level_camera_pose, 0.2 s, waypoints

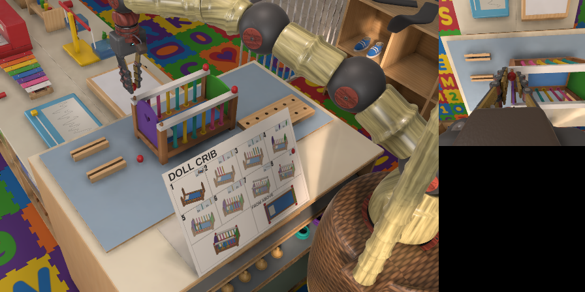R -222 810 1083, -1 100 1, 78 0 62, 19. Base. Camera 1037, 4 70 71, 100 -5 0
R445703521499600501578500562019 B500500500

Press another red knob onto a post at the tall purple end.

R445709521499600502578500562000
